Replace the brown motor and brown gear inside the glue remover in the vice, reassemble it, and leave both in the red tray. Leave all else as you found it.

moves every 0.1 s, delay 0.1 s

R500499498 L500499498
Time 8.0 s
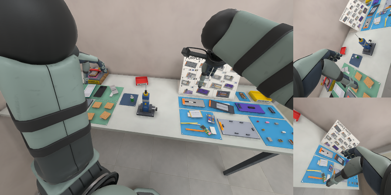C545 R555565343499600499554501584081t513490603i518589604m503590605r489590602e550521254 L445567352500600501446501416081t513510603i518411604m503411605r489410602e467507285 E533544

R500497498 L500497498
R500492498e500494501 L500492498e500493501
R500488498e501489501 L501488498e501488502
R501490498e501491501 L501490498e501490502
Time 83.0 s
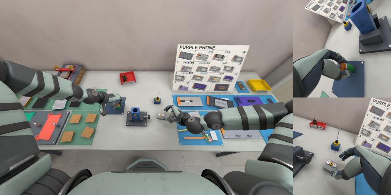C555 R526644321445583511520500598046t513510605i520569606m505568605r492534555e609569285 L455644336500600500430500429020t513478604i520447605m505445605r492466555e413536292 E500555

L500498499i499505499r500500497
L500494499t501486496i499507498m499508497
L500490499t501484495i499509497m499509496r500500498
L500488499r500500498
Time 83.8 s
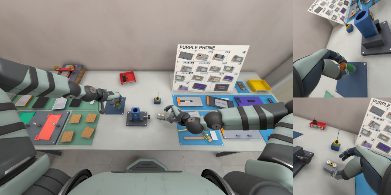C555 R526644321445583511520500598046t513510605i520569606m505568605r492534555e609569285 L456639336500600500430500429017t513476604i520448605m505446605r492466550e413532289 E500555

Lr500499498
L500497499
L504488496
L509477493
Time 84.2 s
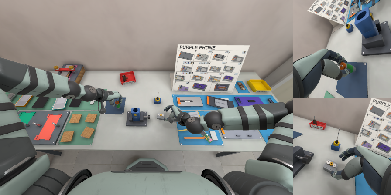C555 R527644321445583511520500598046t513510605i520569606m505568605r492534555e610569284 L456638336500600500430500429016t513476604i520448605m505446605r492465548e413532289 E500555

L517468488r500499499e507478484
L524463484
L529463481501501500500
L531466480
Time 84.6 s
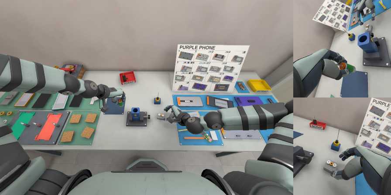C555 R526644321445583511520500598046t513510605i520569606m505568605r492534555e610569285 L464624331500600500430500429016t513475604i520448605m505446605r492464547e417522282 E500555

L532470480
L533474479500500500500
L528484482
L522493486
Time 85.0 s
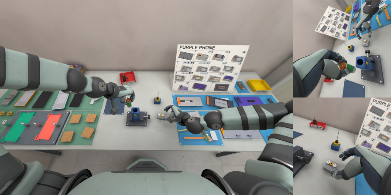C555 R526644321445583511520500598046t513510605i520569606m505568605r492534555e609569285 L478612323500600501429501429016t513475604i520448605m505446605r492464547e426512273 E500555

L514504490
L507511494
L503509497
hold
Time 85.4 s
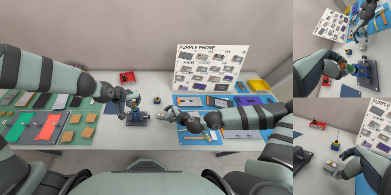C555 R526644321445583511520500598046t513510605i520569606m505568605r492534555e609569285 L484614319500600501429501429016t513475604i520448605m505446605r492464547e432510274 E500555

hold
hold
hold
L498502499501500499500
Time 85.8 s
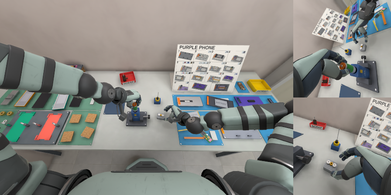C555 R526644321445583511520500598046t513510605i520569606m505568605r492534555e609569285 L484615319500600501429501429016t513475604i520448605m505446605r492464547e433511274 E500555

L498504499501500498500
L498505499
L498506499
L499507499
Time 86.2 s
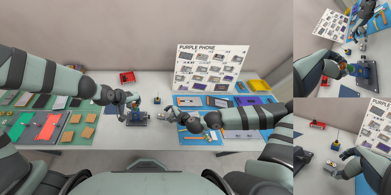C555 R526644321445583511520500598046t513510605i520569606m505568605r492534555e609569285 L484617319502600502429503429016t513475604i520448605m505446605r492464547e432512276 E500555

L500509499
L499512499
L498514499t501476491
L498515499500500500500
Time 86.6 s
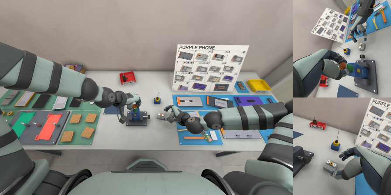C555 R526644322445583511520500598046t513510605i520569606m505568605r492534555e609569285 L484620320502600502429503429016t513476604i520448605m505447605r492464547e432514280 E500555

L499515499
hold
L498505499
hold
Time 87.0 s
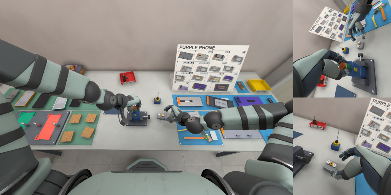C555 R526644321445583511520500598046t513510605i520569606m505568605r492534555e609569285 L484624319502600502429503429016t512476604i520448605m505447605r492464547e432517283 E500555

hold
Lt501481494i499509497m500510496
Lt500493498i500503499m500503499
Lt500501500i500499500m500499500
hold
Lt500501500i499499500m500499500
